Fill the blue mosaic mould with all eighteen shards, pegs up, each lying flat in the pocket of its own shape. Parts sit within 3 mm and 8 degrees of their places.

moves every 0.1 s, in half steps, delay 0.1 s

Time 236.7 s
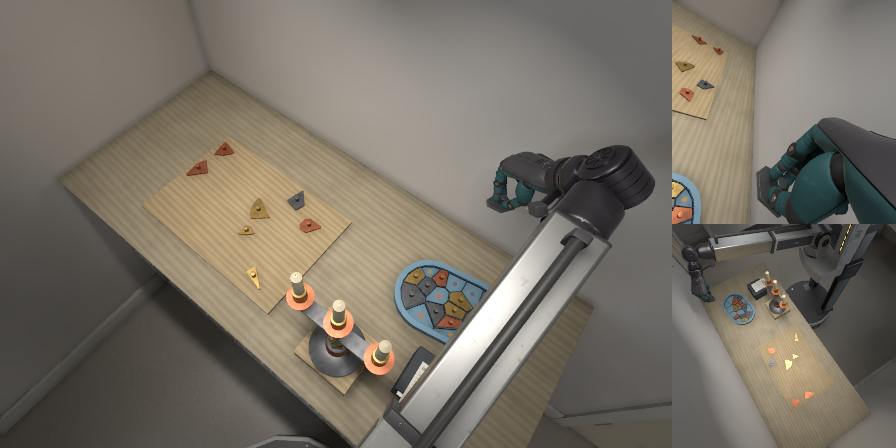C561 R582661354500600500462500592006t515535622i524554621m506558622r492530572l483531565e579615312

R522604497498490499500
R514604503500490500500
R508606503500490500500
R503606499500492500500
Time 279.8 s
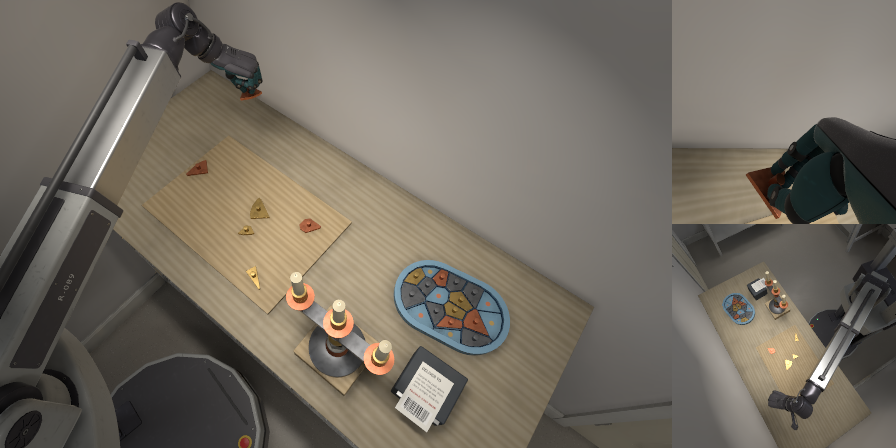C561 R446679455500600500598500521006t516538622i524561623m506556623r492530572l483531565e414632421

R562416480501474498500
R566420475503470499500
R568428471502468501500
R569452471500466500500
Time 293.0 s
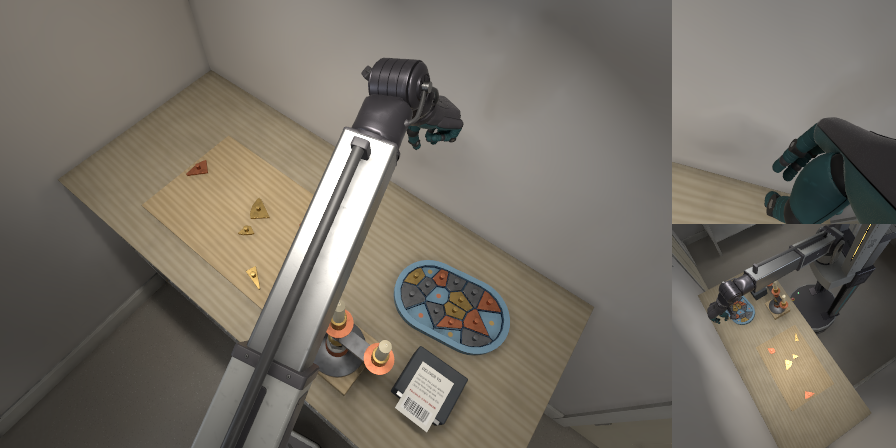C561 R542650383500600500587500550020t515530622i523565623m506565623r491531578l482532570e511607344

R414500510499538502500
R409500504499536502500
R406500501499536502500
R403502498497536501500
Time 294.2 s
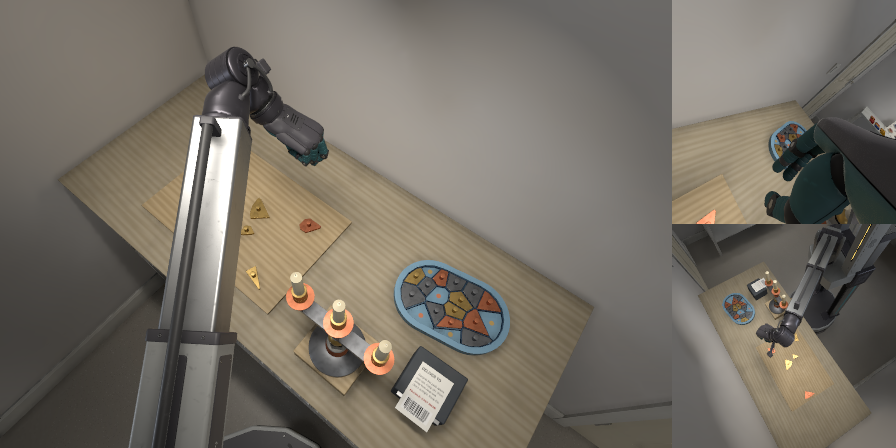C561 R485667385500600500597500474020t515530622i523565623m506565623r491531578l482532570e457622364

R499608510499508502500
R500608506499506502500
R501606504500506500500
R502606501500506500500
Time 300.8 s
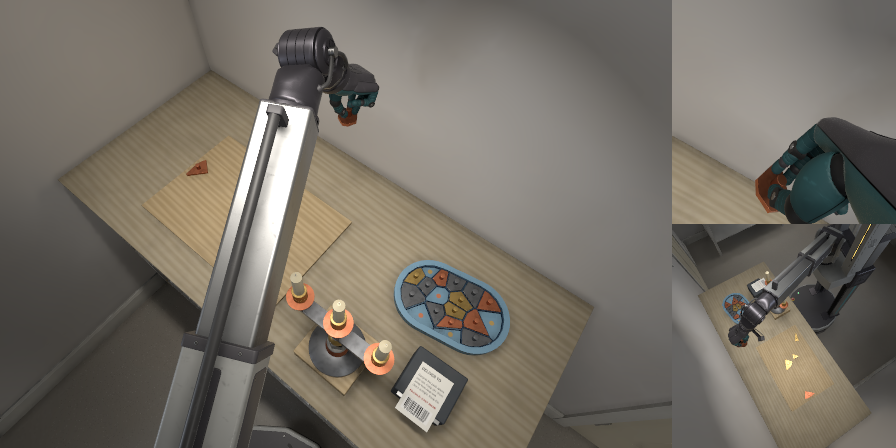C561 R508649402500600500569500572009t516537621i524563623m507559623r492530572l483531565e485606356

R512500508500464500500
R509498505502464501500
R508498503502464501500
R506500500502466501500
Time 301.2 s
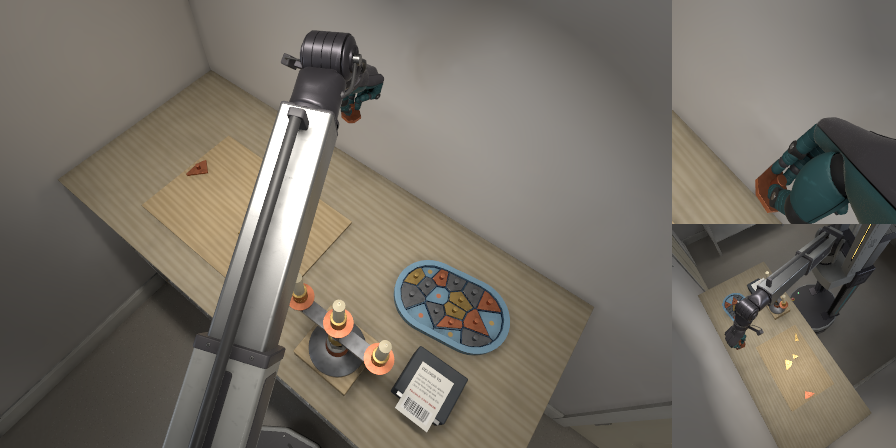C561 R509649404500600500549500587009t516537621i524563623m507559623r492530572l483531565e493606355

R505500498500464500500
R506500494500464500500
R505498491500464500500
R504498489499464502500
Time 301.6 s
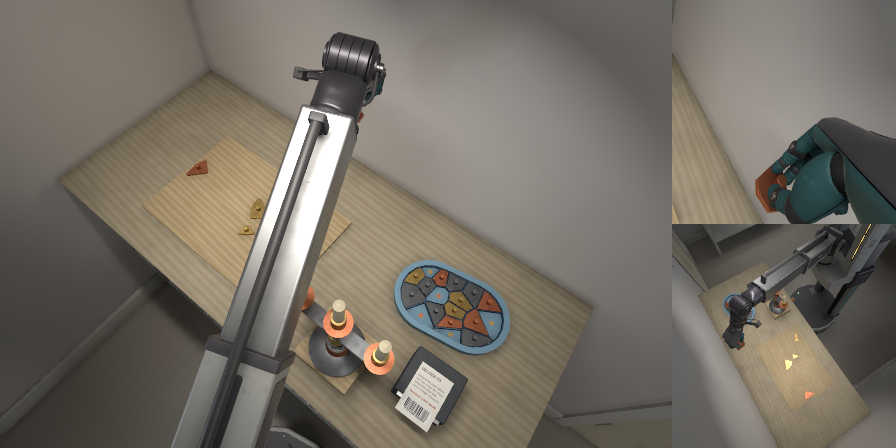C561 R510649404501600500524500597009t516537621i524563623m507559623r492530572l483531565e500606353

R505500485499466502500
R506500483502466501500
R503498484502472501500
R504498489499480502500
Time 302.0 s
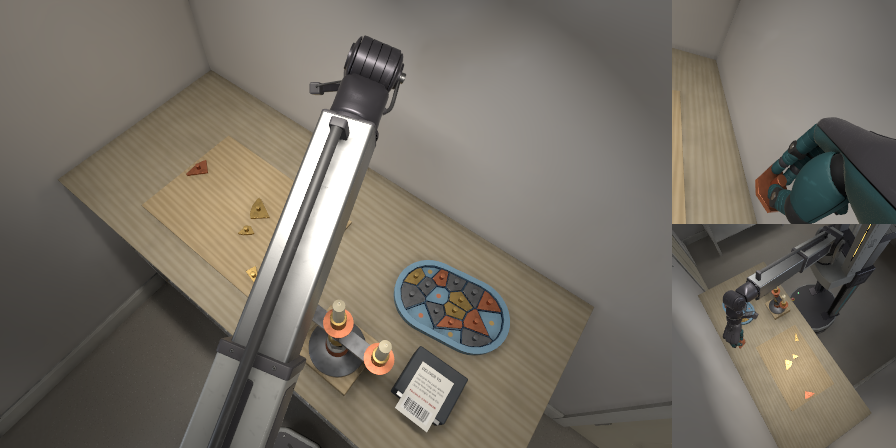C561 R510649400501600501494499600009t516537621i524563623m507559623r492530572l483531565e507606350

R504500495499490502500
R503500497t499501500
hold
hold
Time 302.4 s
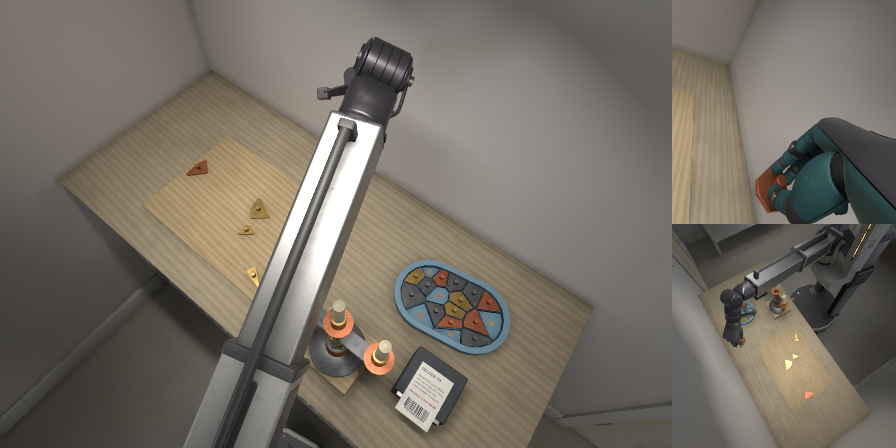C561 R510649399500600500487500599009t516537622i524563623m507559623r492530572l483531565e509606350

Rt499502499i500499500m500497499
B501497500
Rt500503499 B504488500
B508476500
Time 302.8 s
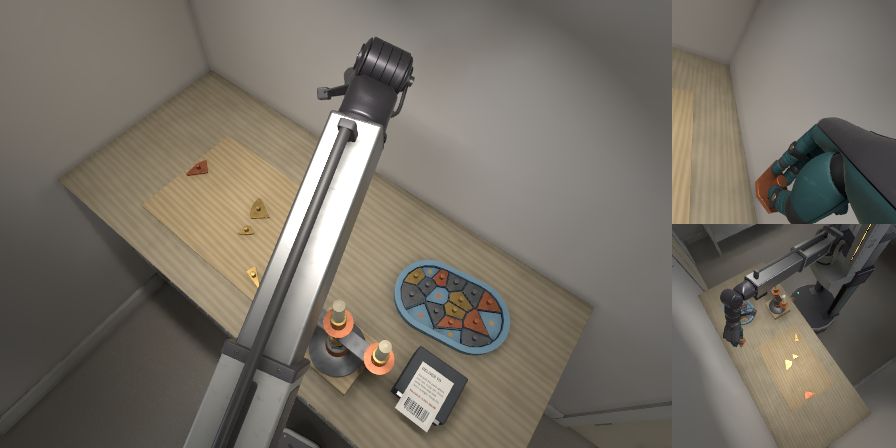C561 R511649399500600500487500599009t515537622i524562623m507559622r492530572l483531565e510606349

B511465500
B514455500
B516447500
B518443499
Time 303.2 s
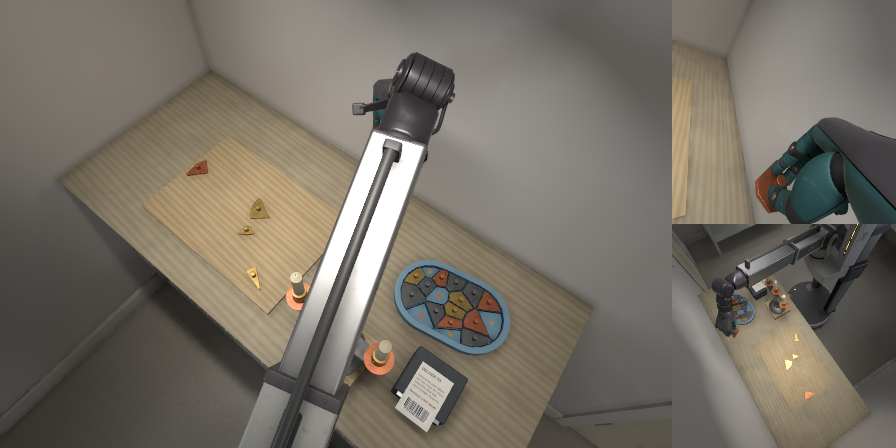C561 R527648389500600500487500599008t515537622i524562623m507559623r492530572l483531565e523606341

B519442499
B518443500
B516447500
B514454500
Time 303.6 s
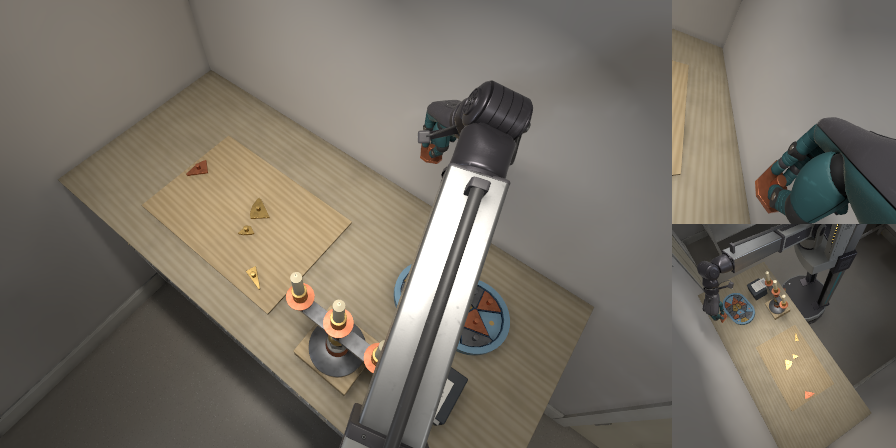C561 R550649376500600500487500599008t515537622i524562623m507559623r492530572l483531565e546606327

B512464500
B508475500
B504487500
hold
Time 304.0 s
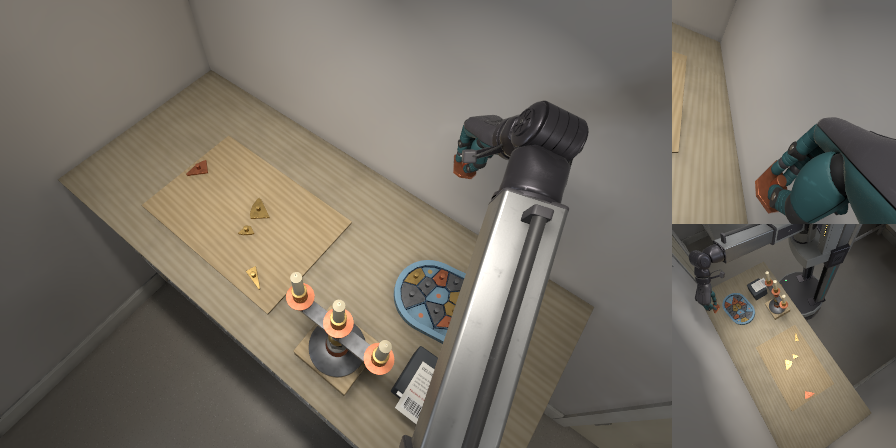C561 R563649368500600501487499599008t515537622i524562623m507559623r492530572l483531565e560606319

hold
hold
hold
R504512499500496500500
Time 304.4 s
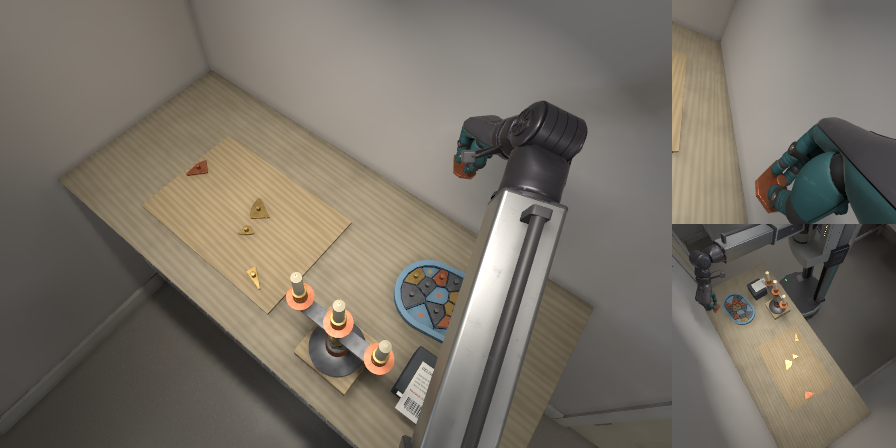C561 R562649368500600500487500599008t515537622i524562623m507559623r492530572l483531565e561606318

R504532501500490500500
R505560504500482500500
R507584505500474500500
R508598503500470500500
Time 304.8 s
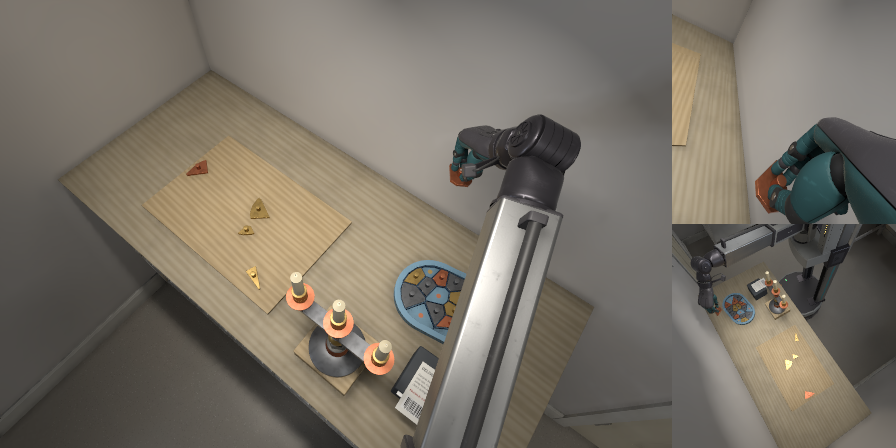C561 R563659369500600500477500597008t515537622i524562623m507559623r492530572l483531565e563612319

R507600498500468500500
R505602493500468500500
R504602489499468502500
R504602482499468502500
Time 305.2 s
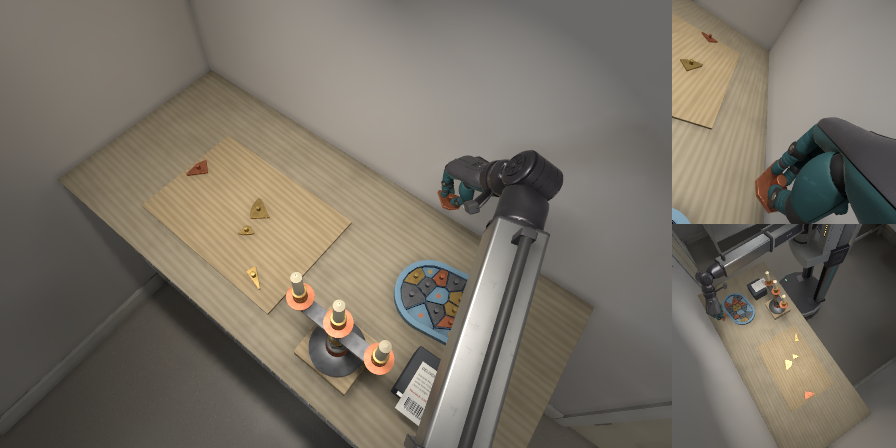C561 R563682368500600500454500589008t515537622i524562623m507559623r492530572l483531565e569632322

R504600476500468500500
R504596472500466500500
R503588467500464500500
R502574465500464500500
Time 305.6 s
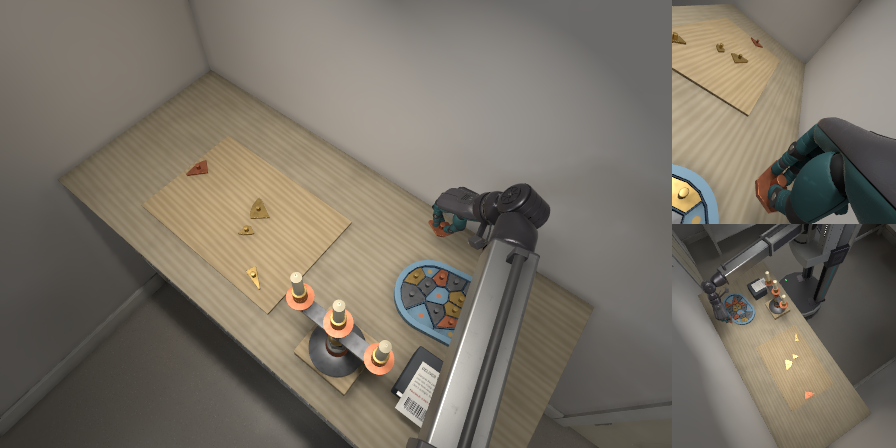C561 R564704363500600500432500574008t515537622i524562623m507559623r492530572l483531565e574652322

R501560462500464500500
R501546460498464499500
R502532458498464499500
R504520459499464502500
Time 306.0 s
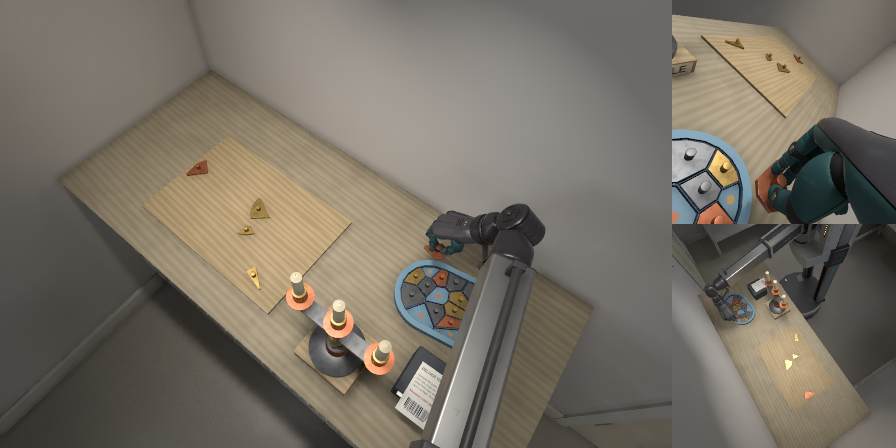C561 R564716354500600500415500552008t515537622i524562623m507559623r492530572l483531565e578664321

R504514459499466502500
R506510460498466499500
R508508458498464499500
R512506460498464499500
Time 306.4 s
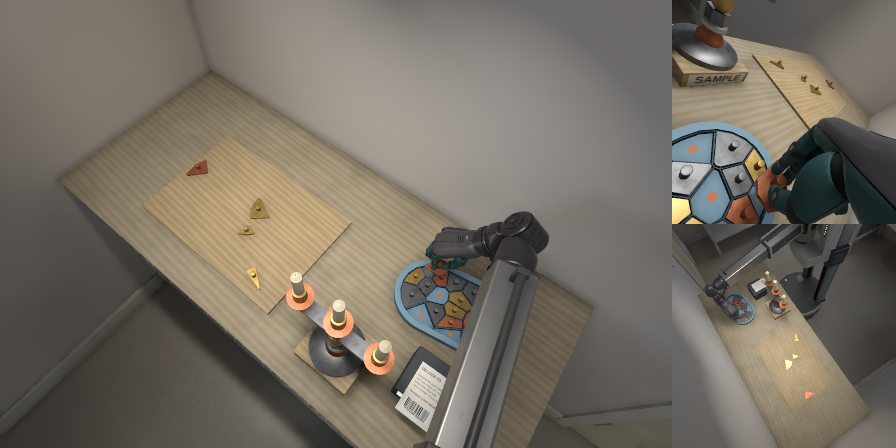C561 R564720345500600501404500527008t515537622i524562623m507559623r492530572l483531565e581668319

R514506460498464499500
R514516460498466499500
R515528465498472499500
R510532478498482499500
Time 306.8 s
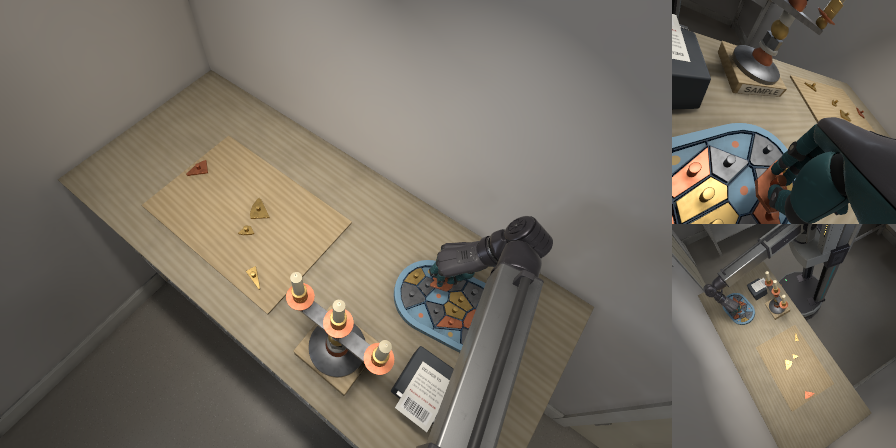C561 R567722338500600501400500504008t515537622i524562623m507559623r492530572l483531565e583670318

R505528491
R503516499500498500500
R503506499t501503499
hold
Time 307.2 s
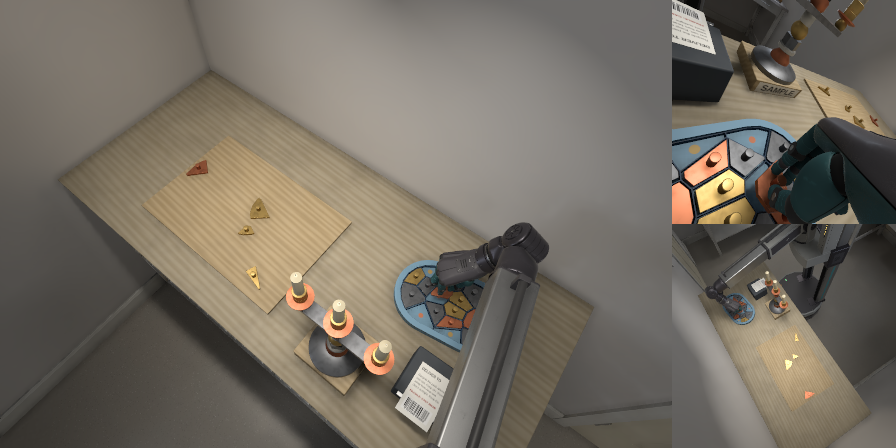C561 R568728335500600500400500495008t515537622i524562623m507559623r492530572l483531565e584675318

hold
hold
R501502498
R497506497500498500500
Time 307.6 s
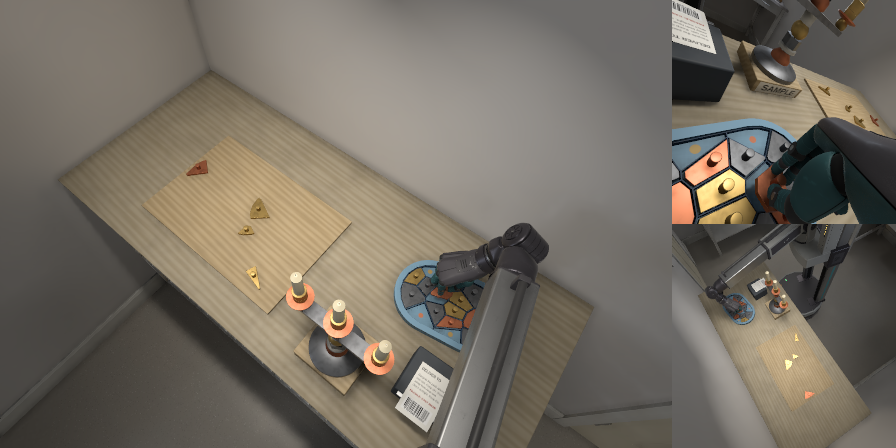C561 R568728335500600500400500495008t516537621i524562623m507559623r492530572l483531565e584675318

R495508496
R495508496499498502500
R497508497
R501508498
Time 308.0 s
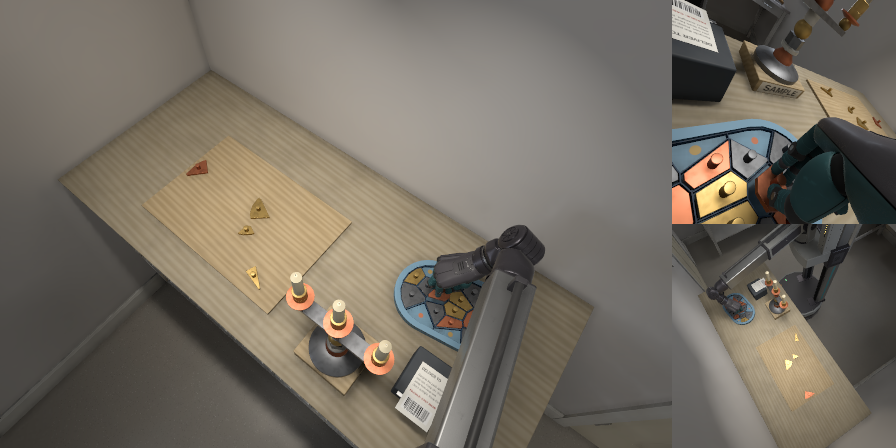C561 R567730334500600500400500494008t516537621i524562623m507559623r492530572l483531565e583677318

R503510499
R503510499
R500510500
R500510500
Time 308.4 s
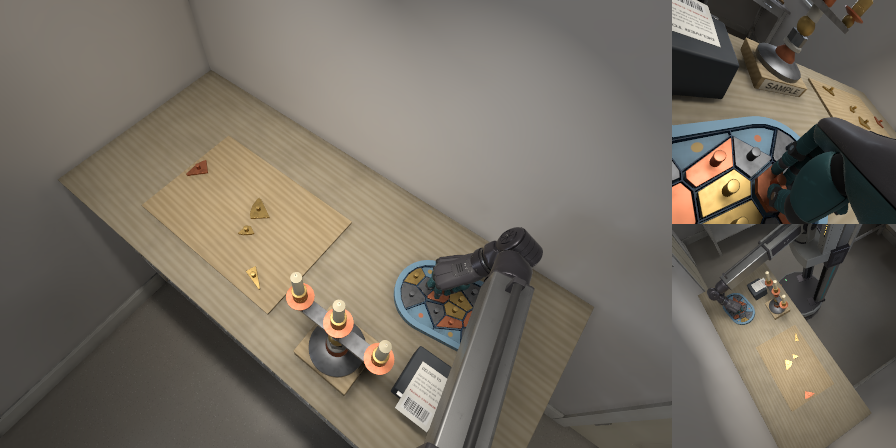C561 R567733334499600500400499494008t516537621i524562623m507559623r492530572l483531565e583679318

R503510499
R503510499
hold
hold
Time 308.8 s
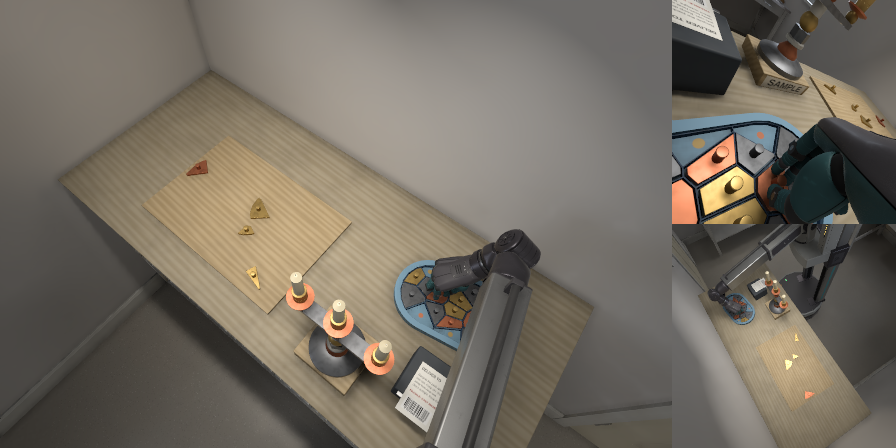C561 R567735334499600500400499494008t516537622i524562623m507558622r492530572l483531565e583681318

R503492499
R501482498
R501484498
hold
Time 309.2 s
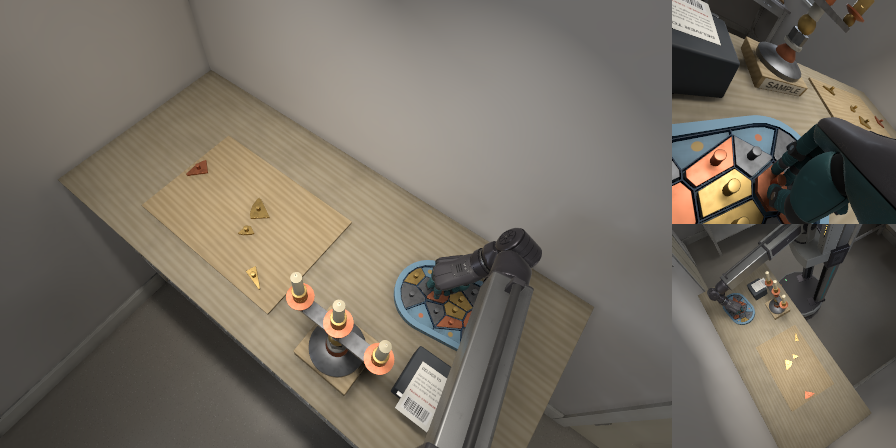C561 R566733334499600500400499494008t516537621i524562623m507558622r492530572l483531565e583680318

Rt499503500
hold
R503500499500498500500
R503500499500492500500
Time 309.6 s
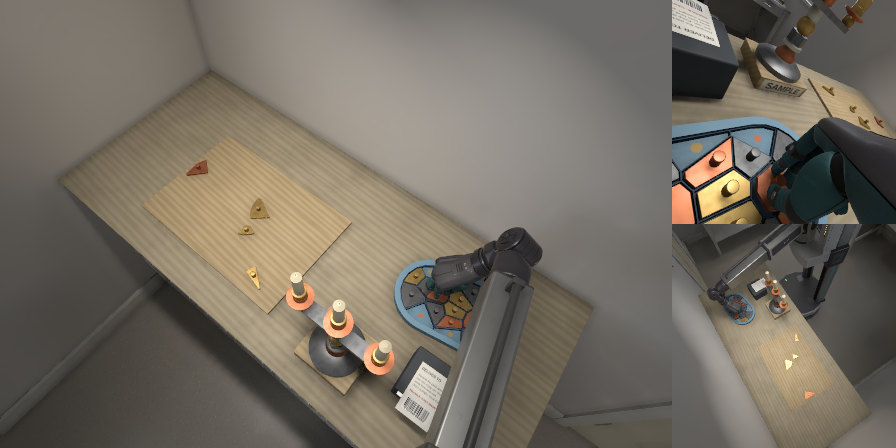C561 R566732334499600500400499494008t516537622i524562623m507559622r492530572l483531565e583679318

R504500499500488500500
R504502499500492500500
R502508501
R500510500i500499500m499497500
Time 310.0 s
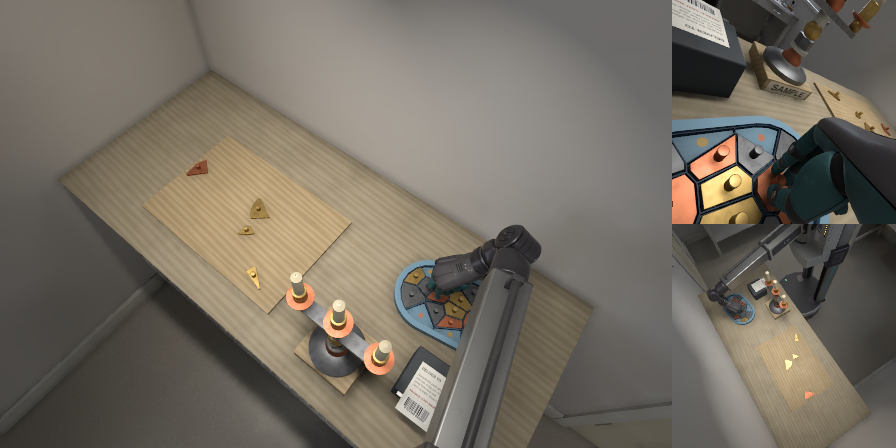C561 R567733334500600500401500488008t516537622i524562623m507559623r492530572l483531565e583679319

R501508498
R503508499t499504498m500496499
R503506499
hold
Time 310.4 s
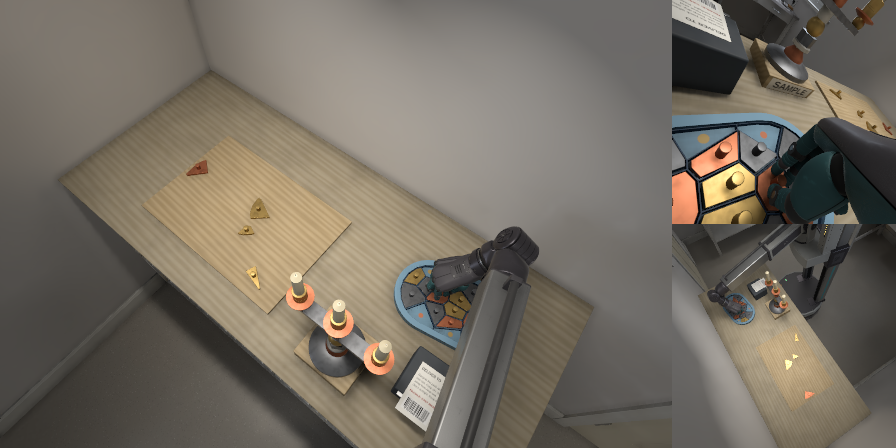C561 R567735334500600500401500488007t516538622i524561623m506558623r492530572l483531565e583681319

hold
Rt499503499i500499500
Rt499501500m500499500r500500499
Rt500499500i500501500m500501500r500500501l501500500
Rr499500500l499500500
Rt500499500i500502501m500501500r500500499l499500500
Rt500499500i500502500m500501500r500500499l500500501
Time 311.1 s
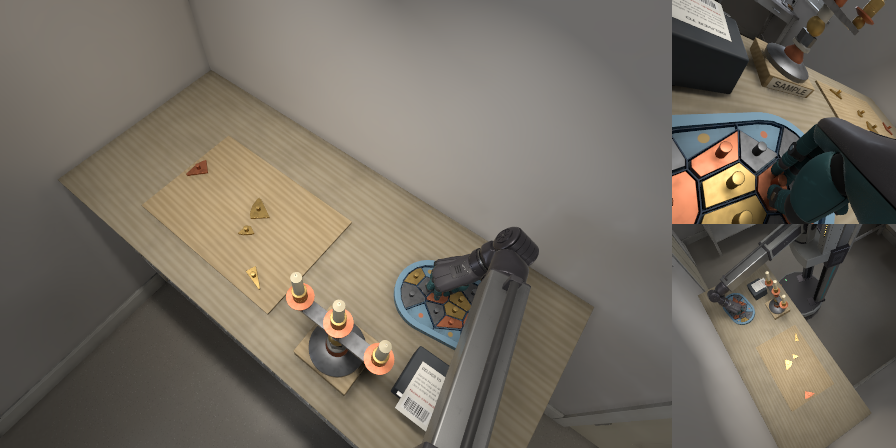C561 R567735334500600500401500488009t516537622i524562623m507560623r491530573l482531564e583682319

Rt500497500i500503500m500503500l501500500
Rt500495500i500505500m500507499r500500501l501500502
Rt500495500i500503500m500507499r500501503l500501502
Rt499496500i500501500m500503500l500502504
Rr500501503
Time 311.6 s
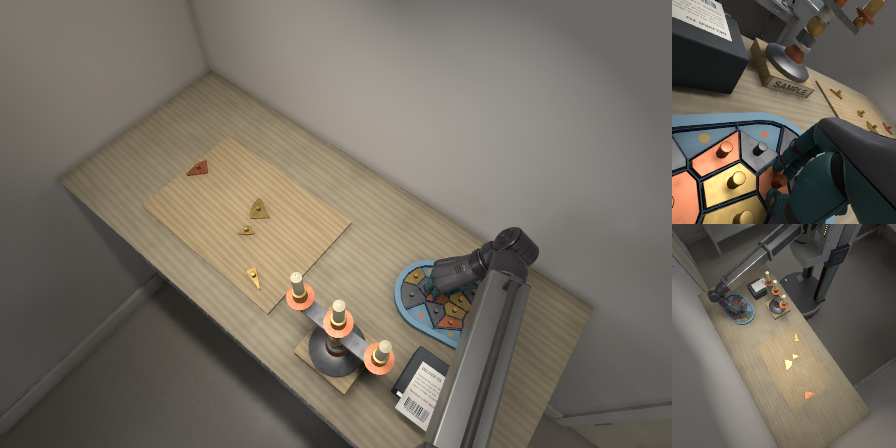C561 R567735334500600500401500488018t516532622i524566623m507565623r492530574l482531566e583682319

R502488501i500499500r500500502
R502472501501500498500r500500502l500500502
R498450506501506498500
R493434513500514500500
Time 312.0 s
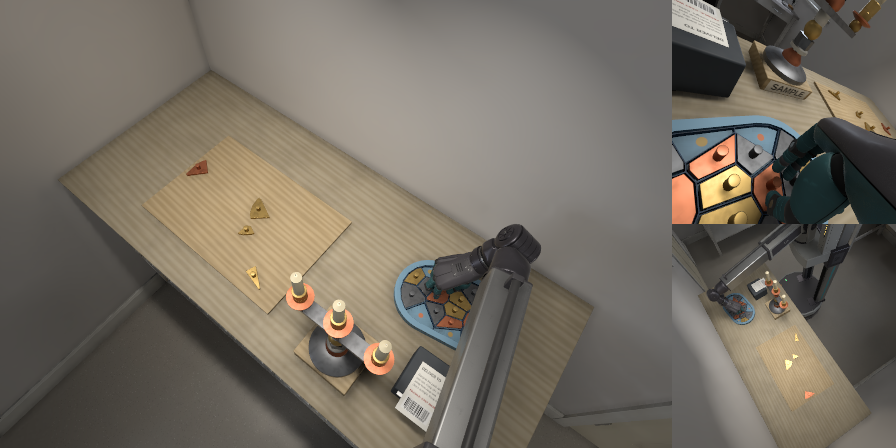C561 R567731334500600500401500488020t515530622i524565623m507566623r492531577l482532569e583679319

R488448521500522500500l500500502
R487474530500530500500
R488488534501536503500
R489488537501536503500
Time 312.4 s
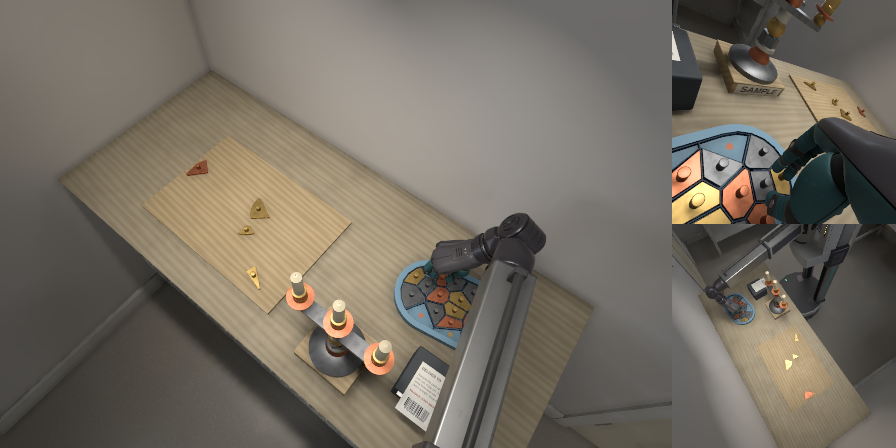C561 R564722340501600500400501508020t515530622i524565623m507566623r492531578l482532570e581670320

R490486535500536500500
R492488535500536500500
R494486536502536501500
R496482535503536499500
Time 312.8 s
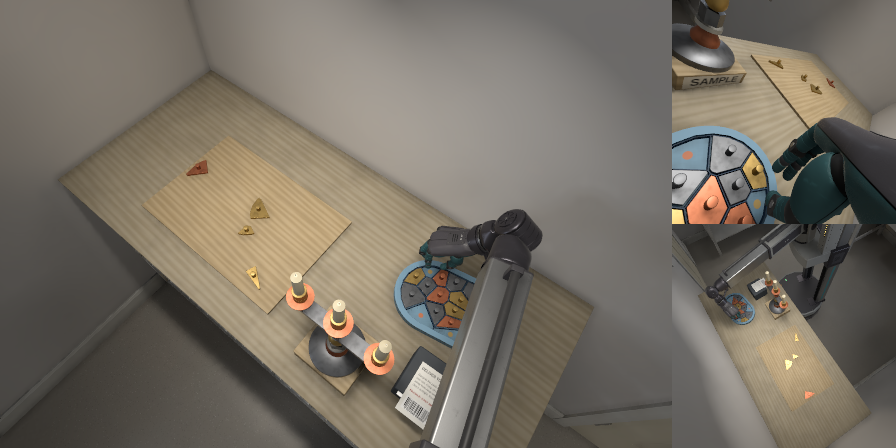C561 R562720348500600499406500535020t515530622i524565623m507566623r492531578l482532571e578668320

R497468533503536499500
R495454532502534501500
R488432528502530501500
R483410519502524501500
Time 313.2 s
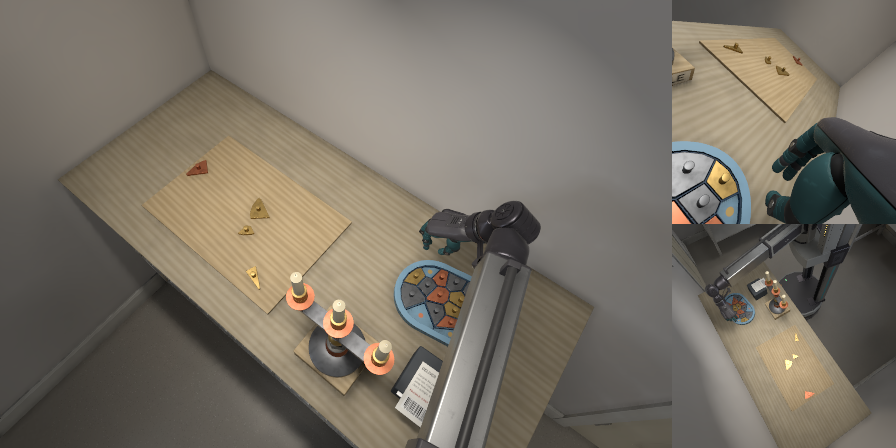C561 R560711356500600499419500558020t515530622i524565623m507566623r492531578l482532571e575662320

R480400510502516501500
R478398503500510500500
R476398496500506500500
R475398491500504500500
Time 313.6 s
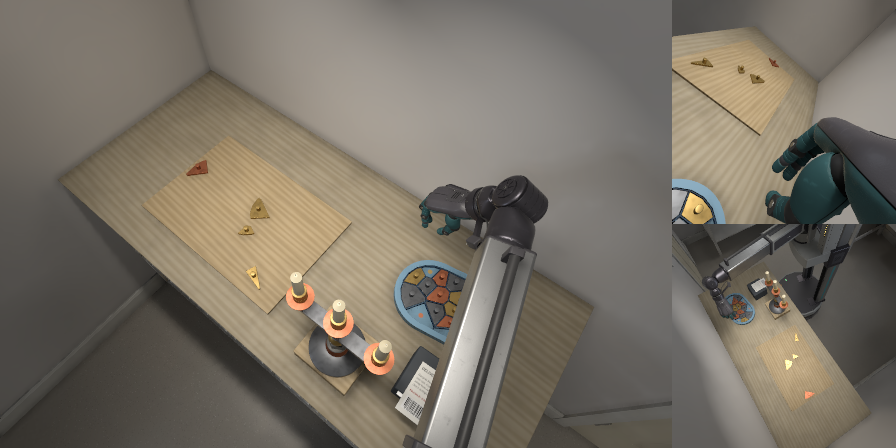C561 R555689358500600500426500567020t515530622i524565623m507566623r492531578l482532571e569644320

R472398488500504500500
R471400486
R472406484499504502500
R475412481
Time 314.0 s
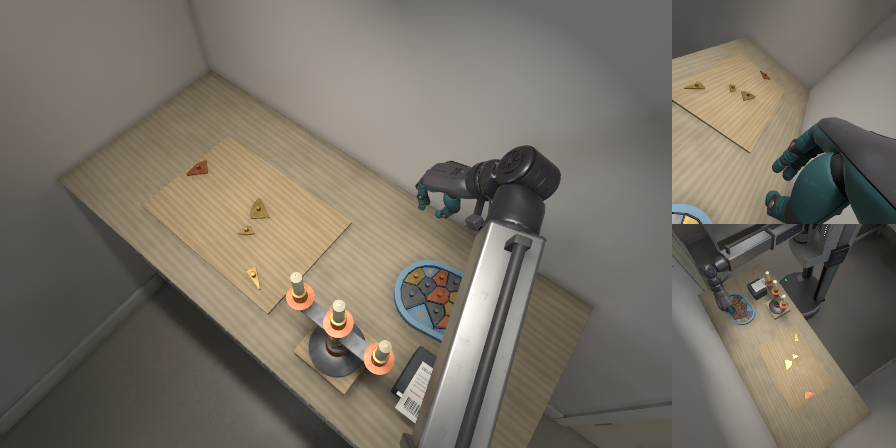C561 R548667355501600500428501569020t515530622i524565623m507566623r492531578l482532571e563624317

R482432485502502501500
R489456490
R496478494
hold
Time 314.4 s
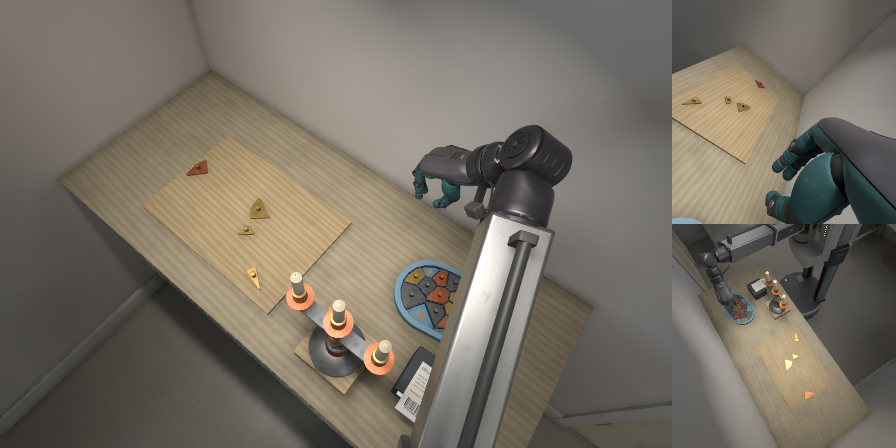C561 R544654353501600501429500571020t515530622i524565623m507566623r492531578l482532571e558611313

hold
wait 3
R504500499
hold
hold
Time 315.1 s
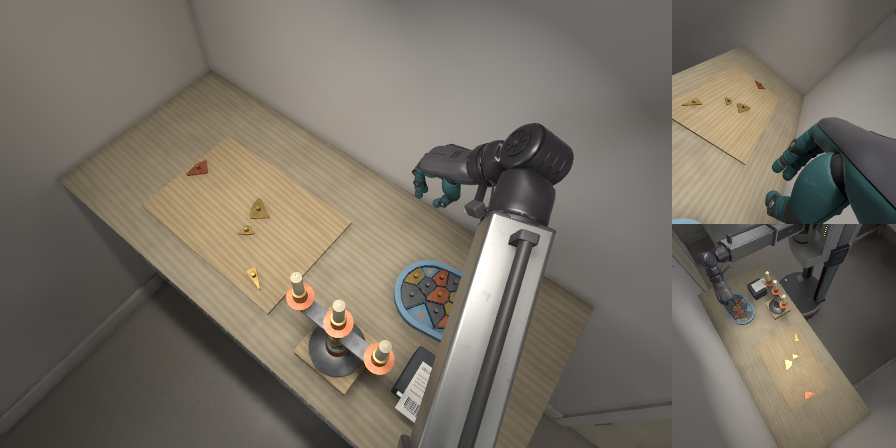C561 R544654353500600500429500571020t515530622i524565623m507566623r492531578l482532571e558610313

hold
B499502500
B497507500
B495513500
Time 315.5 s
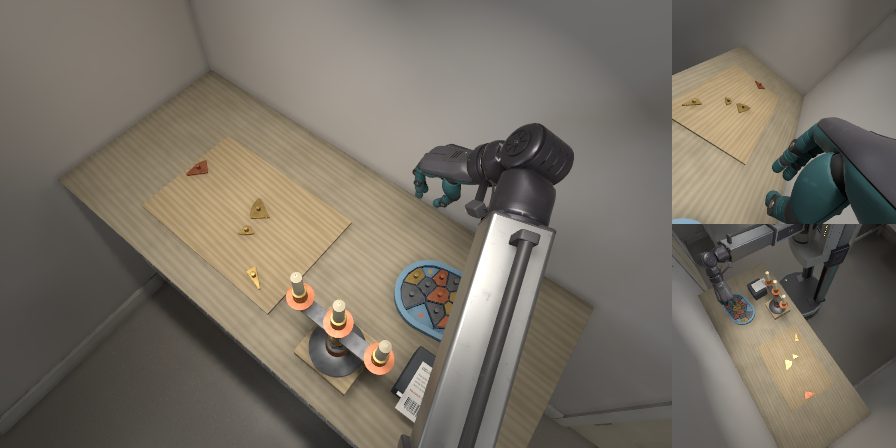C561 R544654353500600500429500571020t515530622i524565623m507566623r492531578l482532571e558610313

R498500499 B494518501
B492523501
B489529501
B487534501
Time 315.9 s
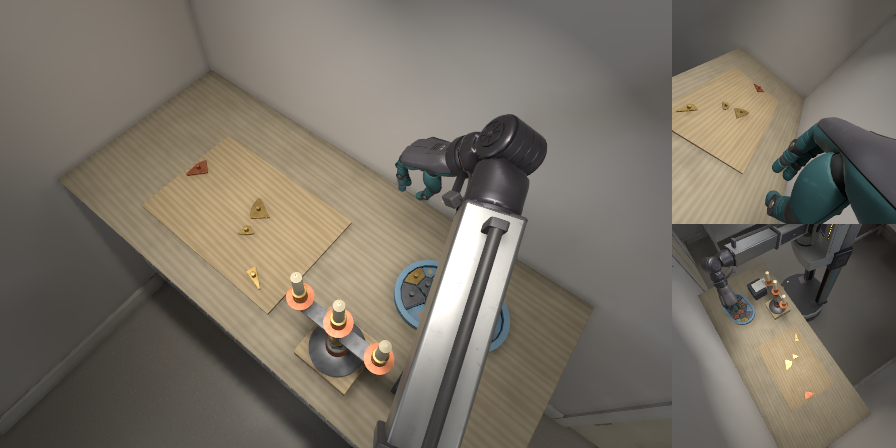C561 R535654357500600500429500570020t515530622i524565623m507566623r492531578l482532571e551611317

B486538501
B485541501
B483545501
B482548501
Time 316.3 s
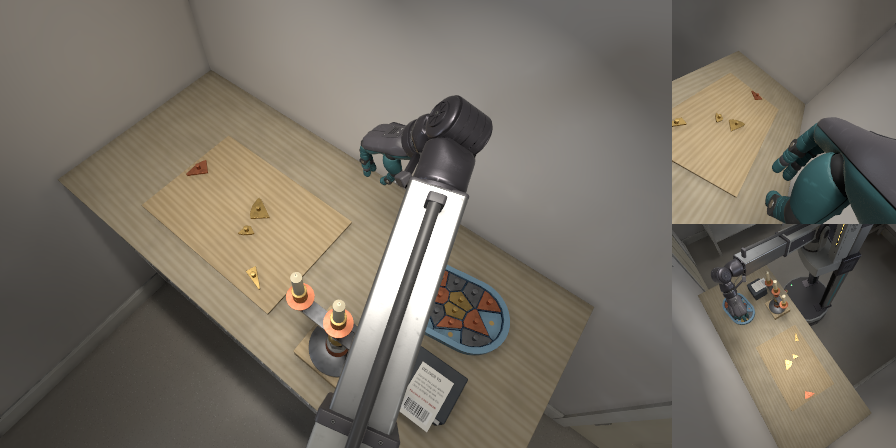C561 R521654365500600500429500570020t515530622i524565623m507566623r492531578l482532571e535611326

B482549501
B481550501
B481550501
B482549501
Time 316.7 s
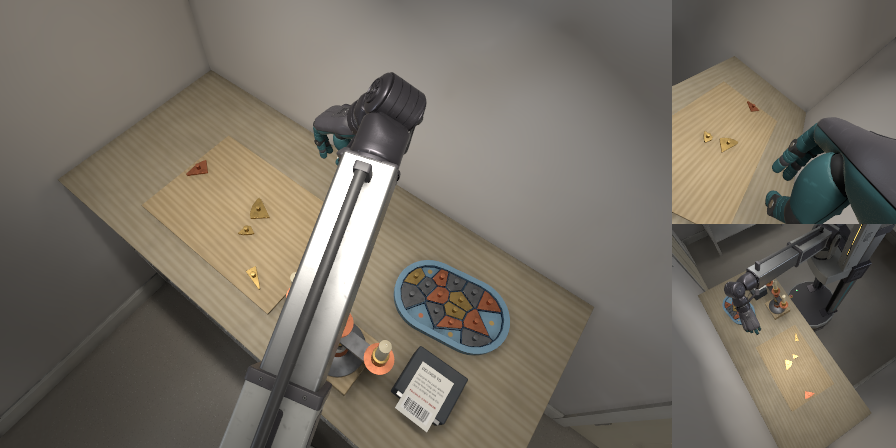C561 R497654378500600500429500570020t515530622i524565623m507566623r492531578l482532571e514611337

B481549501
B482547501
B483545501
B484542501
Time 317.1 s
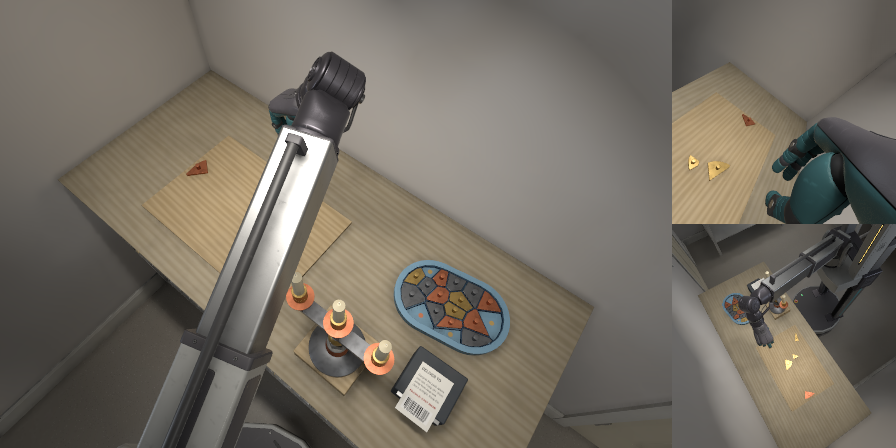C561 R476654388500600500428500570020t515530622i524565623m507566623r492531578l482532571e493611347

B486538501
B488534501
B489529501
B491524501
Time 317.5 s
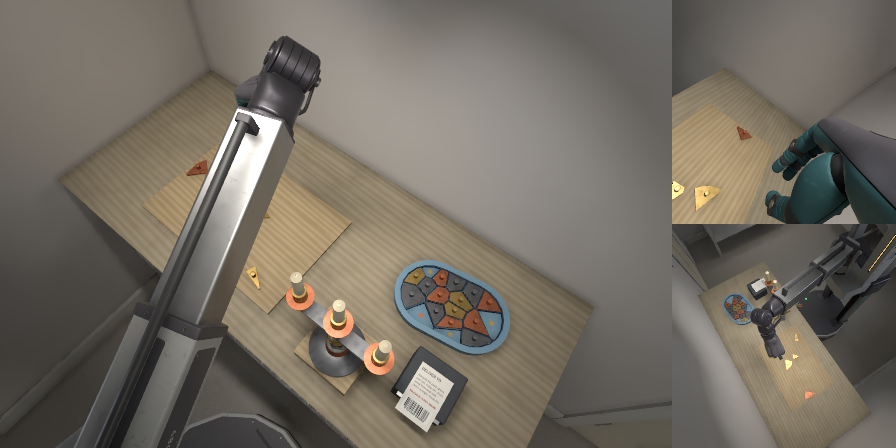C561 R460654397500600500428500569020t515530622i524565623m507566623r492531578l482532571e477610356

B493518500
B495513500
B497508500
hold
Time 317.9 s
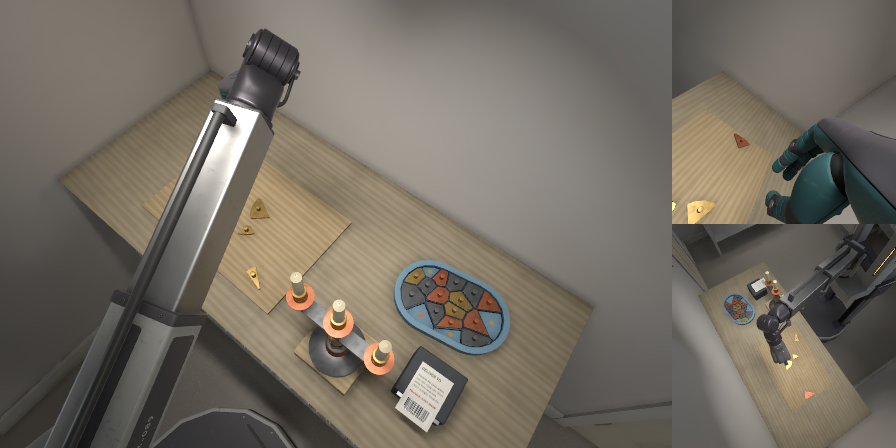C561 R453654400500600500428500569020t515530622i524565623m507566623r492531578l482532571e468610360

hold
hold
R503514503
R501532509499498502500
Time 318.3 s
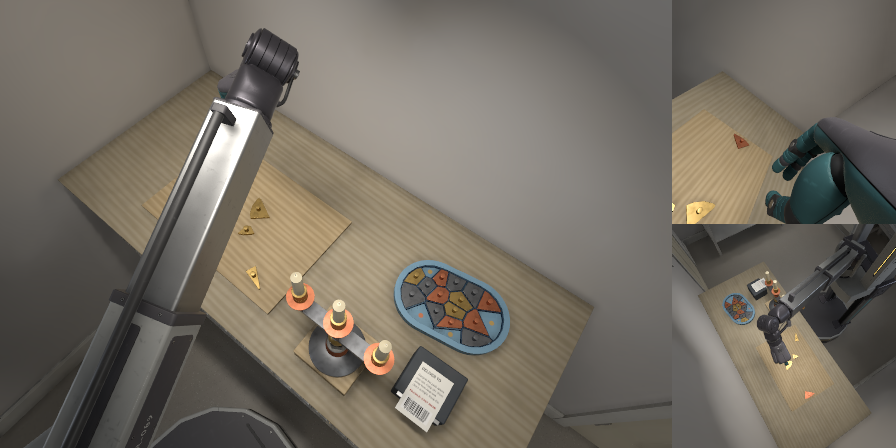C561 R453654400500600501428500569020t515530622i524565623m507566623r492531578l482532571e468610361

R502556513499494502500
R505578517500492500500
R503592516500492500500
R502598513500492500500
